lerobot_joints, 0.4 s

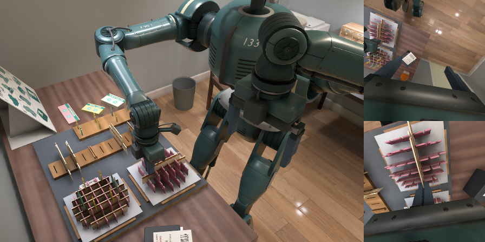R joints 91 15 -104 92 -90 77 -95, 443 -14 97, 0 0 -100, 15 99 0, 2. L joints 132 58 -104 103 -63 107 -133, 395 284 383, 0 0 -100, 0 100 0, 110. Torso joints 392. Base. Camera 778 477 771, -53 -56 -64, -73 69 0
{"right_j1.pos": 90.7, "right_j2.pos": 15.3, "right_j3.pos": -103.7, "right_j4.pos": 91.8, "right_j5.pos": -89.9, "right_j6.pos": 76.6, "right_j7.pos": -94.7, "right_grip.pos": 2, "left_j1.pos": 132.5, "left_j2.pos": 57.6, "left_j3.pos": -103.7, "left_j4.pos": 103.4, "left_j5.pos": -62.7, "left_j6.pos": 106.5, "left_j7.pos": -132.9, "left_grip.pos": 100, "t1.pos": 392.3, "forward.pos": 0.0, "left.pos": 0.0, "turn_left.pos": 0.0}

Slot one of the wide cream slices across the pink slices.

{"right_j1.pos": 89.8, "right_j2.pos": 15.1, "right_j3.pos": -104.5, "right_j4.pos": 91.7, "right_j5.pos": -91.3, "right_j6.pos": 75.6, "right_j7.pos": -94.2, "right_grip.pos": 0, "left_j1.pos": 132.5, "left_j2.pos": 57.6, "left_j3.pos": -103.7, "left_j4.pos": 103.3, "left_j5.pos": -62.7, "left_j6.pos": 106.5, "left_j7.pos": -132.9, "left_grip.pos": 100, "t1.pos": 392.3, "forward.pos": -0.1, "left.pos": 0.0, "turn_left.pos": 0.0}
